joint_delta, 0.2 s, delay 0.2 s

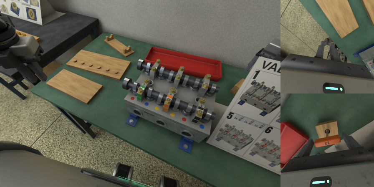R joints 98 42 -111 61 -77 79 -126, 559 -347 115, 0 0 -100, -61 -79 0, 95. L joints 81 96 -75 125 -86 94 -126, 300 400 172, 0 0 -100, 43 -90 0, 20. Torso joints 377. Base. Head 14 53. Camera 111 18 461, 58 15 -80, 25 -97 0

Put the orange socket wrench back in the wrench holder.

R512501503502501514501501 L500501500500500500500500
